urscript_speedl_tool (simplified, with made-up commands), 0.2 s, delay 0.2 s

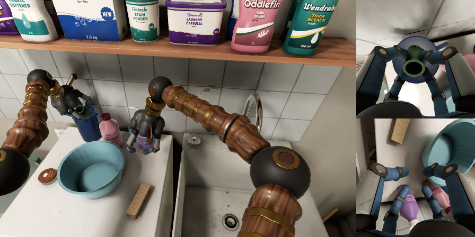R -148 629 552, -34 94 -3, -73 -24 63, 50, tips 0 -35 179, 35 0 179, 0 35 179, -35 0 179. L -481 653 807, 13 88 46, 88 -32 36, 43, tips 0 28 179, 33 0 179, 0 -34 178, -30 0 179. Camera 1740, 1 66 75, 100 -1 0

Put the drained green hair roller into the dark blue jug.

right: speedl(in_tool([0.000, 0.000, 0.000, 0.00, 0.00, 0.00]), a=5)
right: rq_move(190)
right: set_thumb([0.000, 0.000, 0.000])
right: set_index([0.000, 0.000, 0.000])
right: set_middle([0.000, 0.000, 0.000])
right: set_ring([0.000, 0.000, 0.000])
left: speedl(in_tool([0.000, 0.000, 0.000, 0.00, 0.00, 0.00]), a=5)
left: rq_move(196)
left: set_thumb([0.000, 0.015, 0.005])
left: set_index([0.020, 0.000, 0.005])
left: set_middle([0.000, -0.025, 0.005])
left: set_ring([-0.015, 0.000, 0.005])
